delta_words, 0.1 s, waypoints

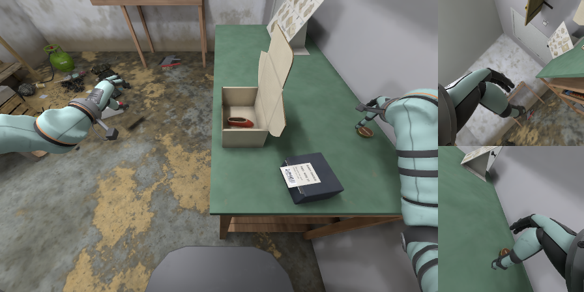R 482 381 388, 7 96 27, 59 -26 76, 72, tips 13 -3 105, 18 82 106, 3 81 105. L -282 309 402, 13 71 70, -14 71 -69, 44, tips 12 -11 104, 18 -67 105, 4 -67 105. Base. Head 1 44. Camera 1300, 0 82 58, 100 0 0

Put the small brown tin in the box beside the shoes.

R right 53 down 17 away 3 tipnear 10 cw 22 tipleft 6 close 1t500500500i500499500m500500500 L left 1 open 1t500500500i500500500m500500500 B500499501 E498500
